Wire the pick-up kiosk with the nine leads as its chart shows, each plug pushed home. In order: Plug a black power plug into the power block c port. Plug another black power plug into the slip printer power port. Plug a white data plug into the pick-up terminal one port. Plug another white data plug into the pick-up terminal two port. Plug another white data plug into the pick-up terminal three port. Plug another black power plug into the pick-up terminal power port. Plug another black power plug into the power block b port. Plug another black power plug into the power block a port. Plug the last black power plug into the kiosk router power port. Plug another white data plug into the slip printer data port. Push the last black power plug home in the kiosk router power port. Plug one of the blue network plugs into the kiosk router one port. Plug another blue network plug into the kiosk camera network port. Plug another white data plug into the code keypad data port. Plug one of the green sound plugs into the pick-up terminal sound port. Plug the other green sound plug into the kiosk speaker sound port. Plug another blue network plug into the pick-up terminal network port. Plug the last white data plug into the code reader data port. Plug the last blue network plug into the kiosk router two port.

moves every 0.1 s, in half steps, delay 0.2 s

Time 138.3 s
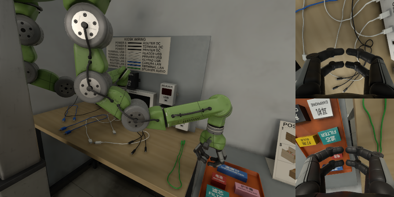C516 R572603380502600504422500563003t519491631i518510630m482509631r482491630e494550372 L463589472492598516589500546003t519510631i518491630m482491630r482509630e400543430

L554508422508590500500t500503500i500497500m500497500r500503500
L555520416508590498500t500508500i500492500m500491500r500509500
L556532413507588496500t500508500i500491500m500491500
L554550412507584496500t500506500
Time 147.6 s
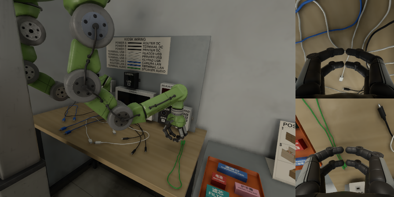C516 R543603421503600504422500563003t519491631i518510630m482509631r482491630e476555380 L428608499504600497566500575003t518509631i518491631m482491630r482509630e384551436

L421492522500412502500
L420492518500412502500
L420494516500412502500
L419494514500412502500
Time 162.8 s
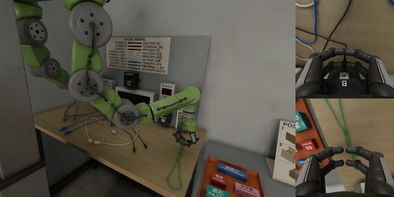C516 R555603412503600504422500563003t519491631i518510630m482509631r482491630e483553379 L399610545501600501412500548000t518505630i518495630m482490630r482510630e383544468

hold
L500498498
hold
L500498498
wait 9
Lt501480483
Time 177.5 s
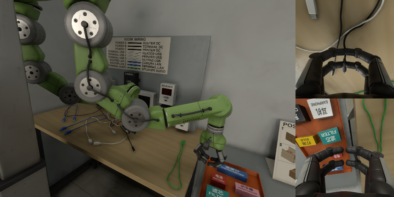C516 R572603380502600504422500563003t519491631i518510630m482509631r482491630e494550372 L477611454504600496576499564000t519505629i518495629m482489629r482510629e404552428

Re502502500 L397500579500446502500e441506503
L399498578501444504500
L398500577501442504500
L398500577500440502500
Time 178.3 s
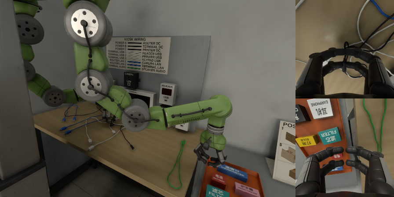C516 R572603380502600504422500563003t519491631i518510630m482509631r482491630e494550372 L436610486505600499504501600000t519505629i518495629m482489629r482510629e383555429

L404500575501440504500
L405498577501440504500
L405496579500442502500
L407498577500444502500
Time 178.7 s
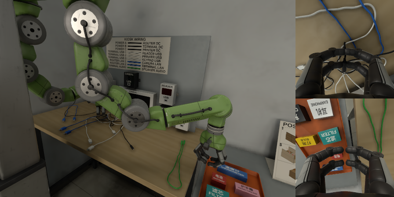C516 R572603380502600504422500563003t519491631i518510630m482509631r482491630e494550372 L419610500504600501466501594000t519505629i518495629m482489629r482510629e380556432

L407498577502446502500
L407498579502450502500
L408498581500454502500
L410498584500458502500
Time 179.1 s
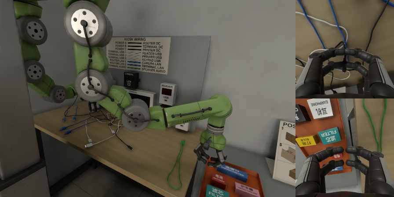C516 R572603380502600504422500563003t519491631i518510630m482509631r482491630e494550372 L400610517504600502433501574000t519505629i518495629m482489629r482510629e378555441

L419496586500462502500
L440496588500470502500
L467496588502478502500t499481485i500528476
L495498579502486502500
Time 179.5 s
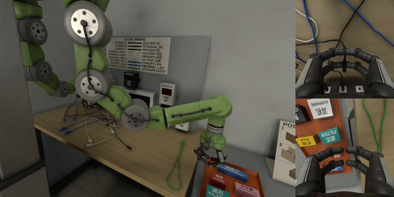C516 R572603380503600504422500563003t519491631i518510630m482509631r482491630e494550372 L384610535502600502415501553000t519505629i518495629m482489629r482510629e375550457

L513500567m500529477
L521500548i500528475
L518498533
L511498514
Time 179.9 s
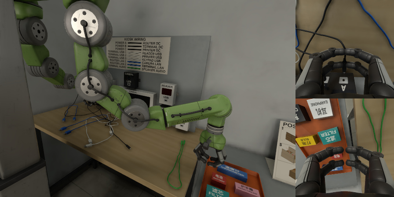C516 R572603381503600504422500563003t519491631i518510630m482509631r482491630e494550372 L385610551502600502412501547000t519505629i518495629m482489629r482510629e377542472

L503498503
hold
hold
hold
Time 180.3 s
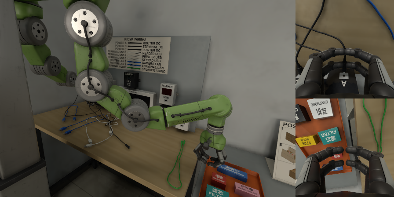C516 R572603380503600504422500563003t519491631i518510630m482509631r482491630e494550372 L386610552502600502412500548000t519505629i518495629m482489629r482510629e377540474

Re502510502 L503500503e503508505
L506500507
L506498507
L504496507
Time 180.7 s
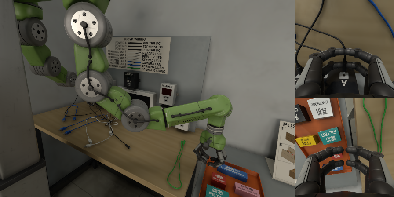C516 R572603380502600504422500563003t519491631i518510630m482509631r482491630e494552372 L387611553502600502412500548000t519505629i518495629m482489629r482510629e378542475

L501500506
L501500506
L504496507502500500500
L504496507503500497500
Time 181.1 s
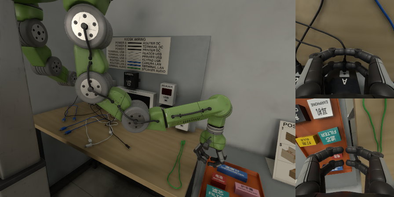C516 R572603380503600504422500563003t519491631i518510630m482509631r482491630e494551372 L388610555502600503412500548000t519505629i518495629m482490629r482510629e378540477

L504498509505502497500
L505496511505502497500
L507494513
L507494515
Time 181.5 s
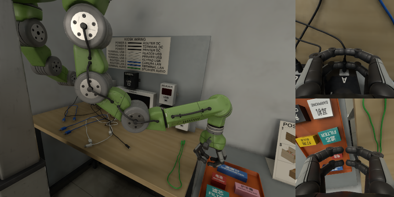C516 R572603380503600504422500563003t519491631i518510630m482509631r482491630e494551372 L388611556503600505412501548000t519505629i518495629m482490629r482510629e378540476

L510492516
L510492518
L508492519
Lr500470476
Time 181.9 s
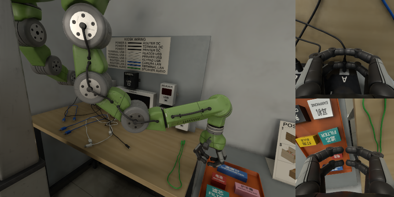C516 R572603380503600504422500562003t519491631i518510630m482509631r482491630e494551372 L389610557504600505412501548000t519505629i518495629m482490629r482510630e378539478

hold
hold
L503496505t500483486i500526478m500526479r500473479
L500498502t500494494i500512490m500515490r500485490
L500498500t500507500i500495499m500499499r500501499
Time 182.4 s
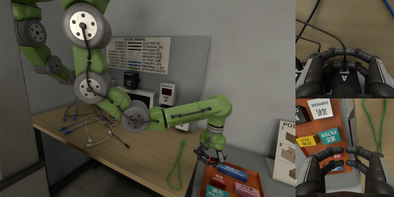C516 R572603380503600504422500563003t519491631i518510630m482509631r482491630e494551372 L389610557504600505412501548000t519505629i518495629m482490629r482510630e379539478

Lt500512501i500488501m500493501r500507501
Lt499512501i500487501m500492501r500508501
Lt500508502i500489502m500492502r500508502
Lt500502501i500496501m500497501r500503501
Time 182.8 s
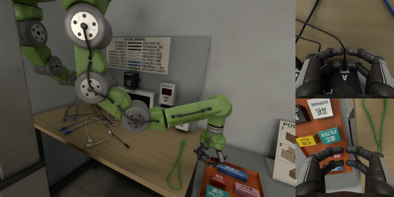C516 R572603380503600504422500563003t519491631i518510630m482509631r482491630e494551372 L389610557504600506412500548014t519516630i518486630m482485630r482515630e379540477

L497496497
L497488495i500501500m500501500r500499500
L494478491
L490474482
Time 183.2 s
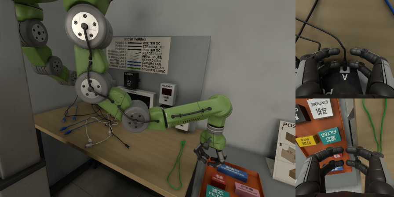C516 R572603380503600504422500563003t519491631i518510630m482509631r482491630e494551372 L389610557504600506412500548020t519518631i518482631m482482631r482518631e378540477

L485476471m500499500
L483482451500502500500
L487488433500506500500t500497500i500503500m500503500r500497500
L507494423500512500500t500495500i500505500m500505500r500495500
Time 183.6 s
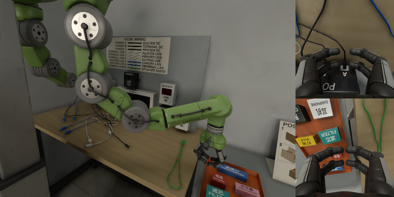C516 R572603381503600504422500563003t519491631i518510630m482509631r482491630e494551372 L387605551504600506413500549020t519518631i518482631m482482631r482518631e377544470

L533498421498520500500i500505500r500495500
L557502419498528500500t500496500i500505500m500505500r500495500
L570502420498534500500t500497500i500505500m500505500r500495500
L577504417498538500500t500497500
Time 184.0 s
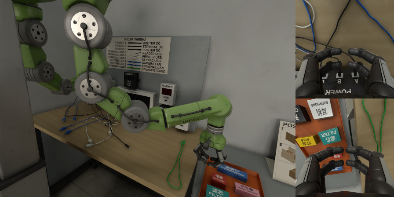C516 R572603380503600504422500563003t519491631i518510630m482509631r482491630e494551372 L392604535504600506420500560010t519513631i518487631m482487631r482513631e378551455

L581504416498544500500t500499498i500504498m500504498r500496498
L581502416498548500500t500494496i500511494m500510494r500489494
L579502416498550500500t500499499i500502499m500502499r500498499
L581502416498552498500t500496499i500505498m500505498r500495498
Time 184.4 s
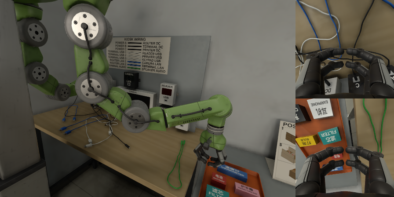C516 R572603380503600504422500563003t519491631i518510630m482509631r482491630e494551372 L409604518505600505442499581001t519510629i518493629m482492629r482507629e381555443

L582502418498554498500t500501502i500495503m500497503r500504502
L582502420498556500500i500496502
L582504420498556500500
L582502420498556498500
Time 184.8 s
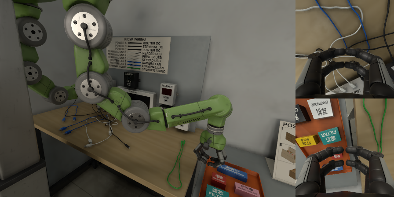C516 R572603380503600504422500563003t519491631i518510630m482509631r482491630e494551372 L429605498505600502482499598001t519509630i518492630m482491631r482509630e383556434

L580502418500556498500m500499500
L577502415500554498500
L574502411500554498500
L571502406498552498500
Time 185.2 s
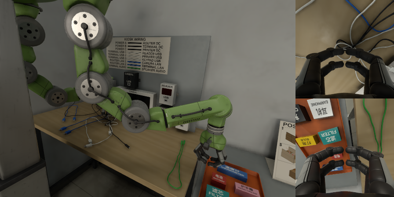C516 R572603380503600504422500563003t519491631i518510630m482509631r482491630e494551372 L446606480505600500522499598003t519509631i518491630m482490631r482510630e386556430

L566502401498548500500
L561502398498546500500
L558502396500544498500t500503500i500497500m500498500r500503500
L558500396500538498500t500509500i500492500m500492500r500508500
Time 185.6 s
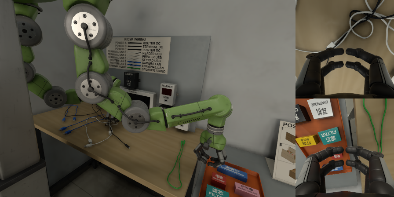C516 R572603380503600504422500563003t519491631i518510630m482509631r482491630e494551372 L458606462504600498551500586003t519509631i518491630m482490631r482510630e389555426

L556500397498534498500i500491500m500492500r500508500
L550504406498526498500
L543508418498518498500
L534512433i500499500
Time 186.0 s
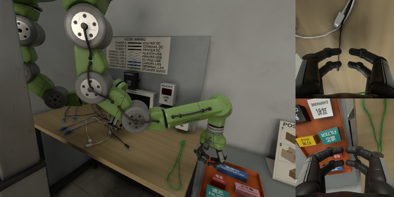C516 R572603380503600504422500563003t519491631i518510630m482509631r482491630e494551372 L470607441503600497571500571019t519518631i518483630m482483631r482517630e394555423

L526520445r500501500
L515526466500500498500
L505526485
L499514496
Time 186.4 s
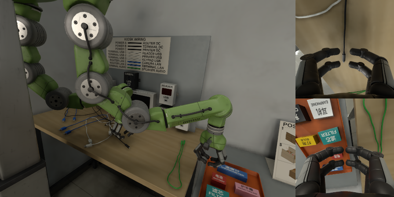C516 R572603380503600504422500563003t519491631i518510630m482509631r482491630e494551372 L476611430503600497573500568021t519518631i518482631m482482631r482518631e398556421

hold
L498500500
hold
hold
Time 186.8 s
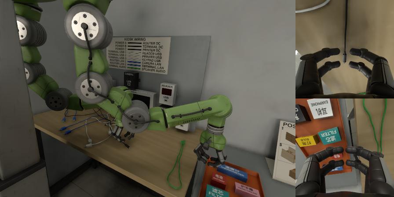C516 R572603380503600504422500563003t519491631i518510630m482509631r482491630e494551372 L476613429504600496573500568021t519518631i518482631m482482631r482519631e398556421

L498510498
L498522498
L500532498
L500534498
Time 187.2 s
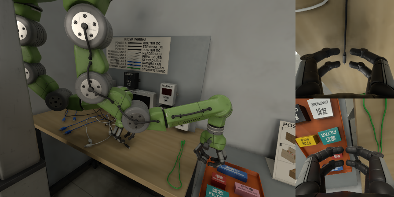C516 R572603380502600504422500563003t519491631i518510630m482509631r482491630e494551372 L476616429503600496573500568021t519518631i518482631m482482631r482519631e398557421

L498528498
L498522498
L498512498
hold
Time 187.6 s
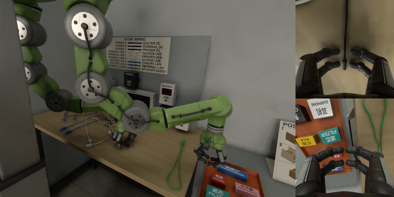C516 R572603380503600504422500563003t519491631i518510630m482509631r482491630e494551372 L477622429503600496573500568021t519518630i518482630m482482631r482519631e398558421

hold
Lt500498501i500502501m500503500r500497500
Lt500496501i500504501m500505500r500495500
Lm500505500
L496504499t500496501i500504501m500505500r500495500
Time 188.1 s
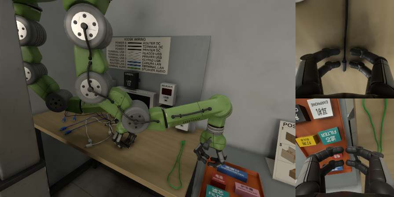C516 R572603380502600504422500563003t519491631i518510630m482509631r482491630e494551372 L477622429504600497573500568015t519515630i518484630m482485631r482516631e398558420

Li500504501m500506500r500495500
Lt500497500i500504500r500495500
Lt500497500i500504500m500500499r500500499
Lt500497500i500504500r500500499
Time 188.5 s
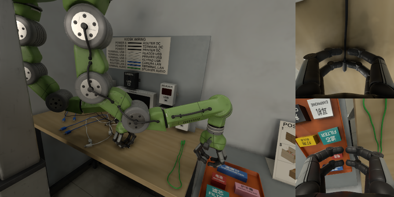C516 R572603380503600504422500563003t519491631i518510630m482509631r482491630e494551372 L477622429504600497573499568008t519512630i518488630m482489632r482512631e398558420

Lt500497501i500504501
Lt500497501i500504501
Lt500497501i500504501
Lt500496500i500505500
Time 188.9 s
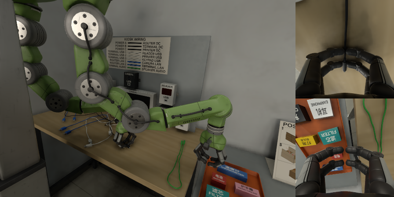C516 R572603380503600504422500563003t519491631i518510630m482509631r482491630e494551372 L477622429504600497573500568001t519509630i518492630m482487631r482513631e398558420

Li500505500
Lt500500499i500501500
Lt500492495i500513492m500513493r500487493
Lt500485488i500523482m500524483r500476483
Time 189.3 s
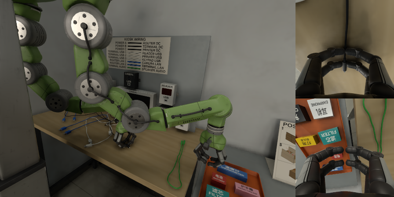C516 R572603380503600504422500563003t519491631i518510630m482509631r482491630e494551372 L477622429504600497573500568000t519508630i518493630m482487631r482513630e398558420

Lt500480484i500529474m500530475r500470476
Lm500529476
Li500528476
Li500527478
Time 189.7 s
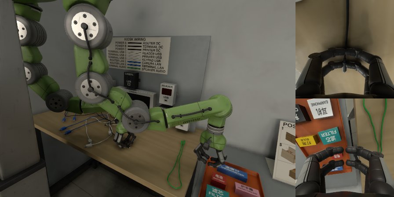C516 R572603380502600504422500563003t519491631i518510630m482509631r482491630e494551372 L477622429504600497573500568000t519505628i518495628m482490629r482510629e398558420

Lt499483487m500528477
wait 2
Lt500482486m500529477
L498498498i500527477
L498490498
L498478498
L498464500
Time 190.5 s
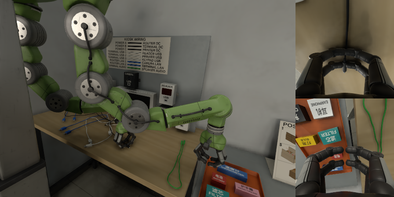C516 R572603380502600504422500563003t519491631i518510630m482509631r482491630e494551372 L476622429503600496573500568000t519505629i518495628m482490629r482511629e398558420

L496458501i500528476r500471477
L498458498
L498464498
L498478498
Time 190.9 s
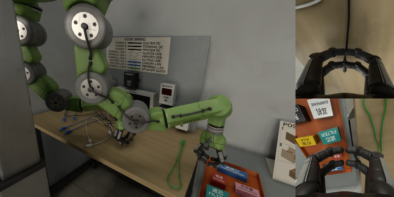C516 R572603380502600504422500563003t519491631i518510630m482509631r482491630e494551372 L476615429504600496573500568000t519506629i518495629m482490629r482511629e398557420

hold
hold
hold
L492496510500498500500
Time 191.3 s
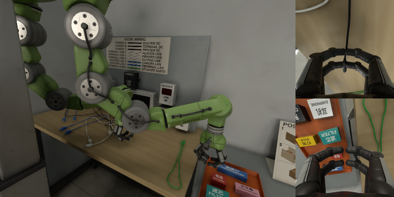C516 R572603380502600504422500563003t519491631i518510630m482509631r482491630e494551372 L477611429504600496573500568000t519506629i518495629m482490629r482511629e398556421

L483492524500494500500
L470484548500486500500
L459476571500478500500
L446472588500470502500
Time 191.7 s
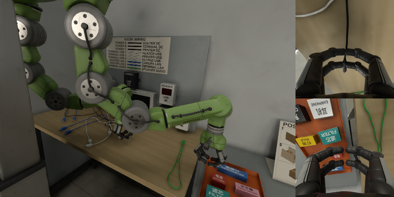C516 R572603380502600504422500563003t519491631i518510630m482509631r482491630e494551372 L474609434504600496570500572000t519506629i518495629m482490629r482511629e396556422

L440470598500462502500
L437468601502456502500
L437468601502450502500
L439466600502448502500
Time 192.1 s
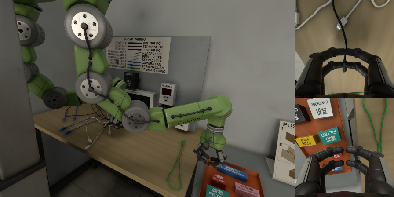C516 R572603380502600504422500563003t519491631i518510630m482509631r482491630e494551372 L462603454505600497549500587000t519506629i518495629m482490629r482511629e390555425

L436466599501446504500
Re500502500 L434466595501442504500e495480524
L429468592501440504500
L423468587501440504500
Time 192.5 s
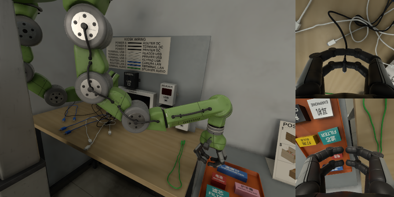C516 R572603380502600504422499563003t519491631i518510630m482509631r482491630e494552372 L449596475504600499512500599000t519506629i518495629m482490629r482511629e388553429

L418466582500440502500
L416466581500440502500
L415468579500440502500
L417468578501442504500
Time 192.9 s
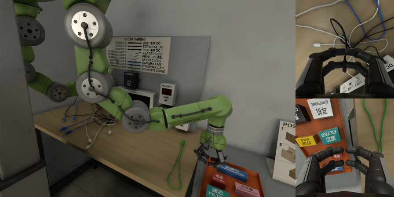C516 R572603380502600504422500563003t519491631i518510630m482509631r482491630e494552372 L433590493503600500468501595000t519506629i518495629m482490629r482511629e386550434

L418466580501446504500
L416466581500448502500
L416466581500452502500
L418466580500456502500
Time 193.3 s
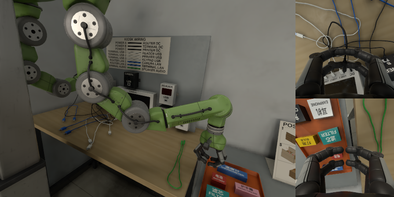C516 R572603380502600504422500563003t519491631i518510630m482509631r482491630e494552372 L416583510502600501434501575000t519506629i518495629m482490629r482511629e384546443

L418466580500460502500
L425470577500468502500
L434472570500478502500
L449478563500488502500
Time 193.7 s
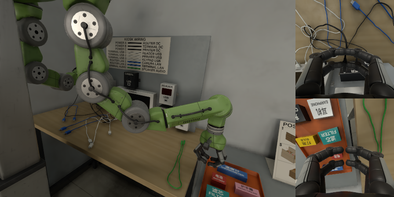C516 R572603380503600504422500563003t519491631i518510630m482509631r482491630e494552372 L400576527501600500415501553000t519506629i518496629m482490629r482511629e382540456

L462482560
L479486560502500500500
L495490561
L507496548
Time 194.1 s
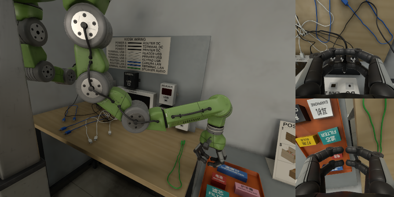C516 R572603380503600504422500563003t519491631i518510630m482509631r482491630e494552372 L392573540501600500412501548000t519506629i518496629m482490629r482511629e380534468

L511500532
L509500514
hold
L500498498
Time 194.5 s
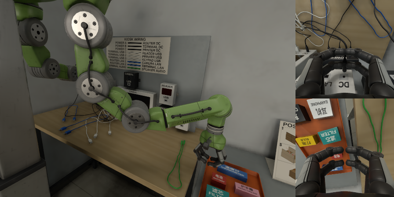C516 R572603381503600504422500563003t519491631i518510630m482509631r482491630e494552372 L394573548500600500412500548000t519506629i518496629m482490629r482511629e381532475

hold
hold
hold
hold
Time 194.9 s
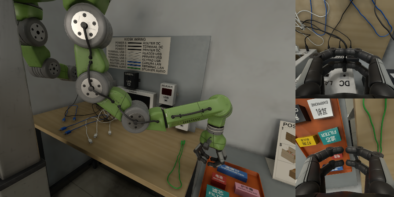C516 R572603380503600504422500563003t519491631i518510630m482509631r482491630e494552372 L394573548501600501412500548000t519506629i518496629m482490629r482511629e381532475

L500498502
L501498506
L501498506
L501498506
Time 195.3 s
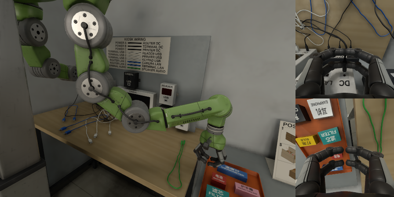C516 R572603380503600504422500563003t519491631i518510630m482509631r482491630e494552372 L394573549501600501412500548000t519506629i518496629m482490629r482511629e382532476

L501498506
L501498506
L503498505
L503498505
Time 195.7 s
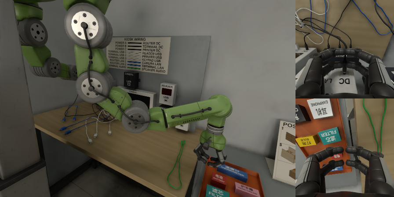C516 R572603380503600504422500563003t519491631i518510630m482509631r482491630e494552372 L395573551500600501412500548000t519506629i518496629m482490629r482511629e382531477

L504496507
L504496509
L505496511
L507496513
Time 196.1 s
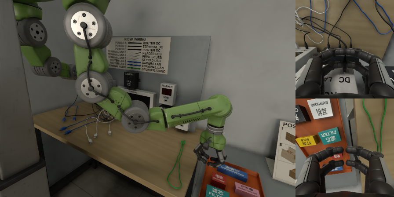C516 R572603380503600504422500563003t519491631i518510630m482509631r482491630e494552372 L395573552501600500412500548000t519506629i518496629m482490629r482511629e382530478

L507494515
L508494517
hold
hold
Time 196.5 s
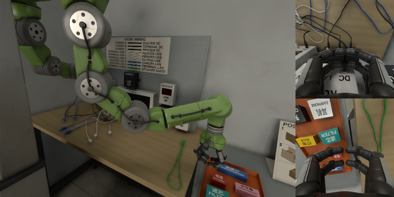C516 R572603380503600504422500563003t519491631i518510630m482509631r482491630e495552372 L396573553501600500412500548000t519506629i518496629m482490629r482511629e383529480

hold
L505494511
L505494513
L507494515
L508494517
